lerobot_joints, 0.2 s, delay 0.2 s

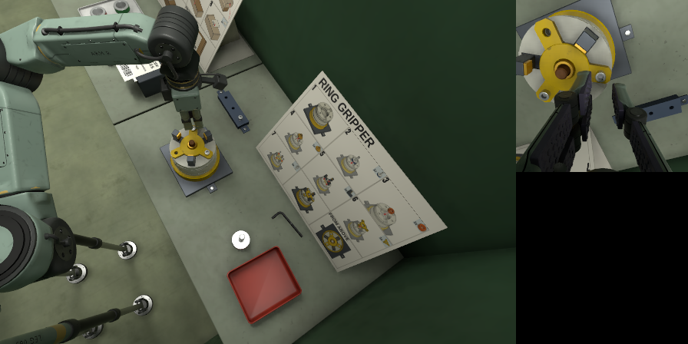R joints -83 105 65 110 -113 -107 160, 604 177 161, 1 0 -100, 24 97 0, 21. Torso joints 613. Base. Camera 537 -190 760, 24 27 -93, 90 -42 11
{"j1.pos": -83.0, "j2.pos": 105.0, "j3.pos": 65.4, "j4.pos": 109.5, "j5.pos": -113.2, "j6.pos": -106.6, "j7.pos": 160.5, "grip.pos": 17, "t1.pos": 613.1, "forward.pos": 0.0, "left.pos": 0.0, "turn_left.pos": 0.0}

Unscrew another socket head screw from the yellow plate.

{"j1.pos": -84.8, "j2.pos": 104.6, "j3.pos": 69.3, "j4.pos": 113.2, "j5.pos": -112.0, "j6.pos": -102.5, "j7.pos": 160.9, "grip.pos": 17, "t1.pos": 613.4, "forward.pos": -0.2, "left.pos": 0.1, "turn_left.pos": 0.0}
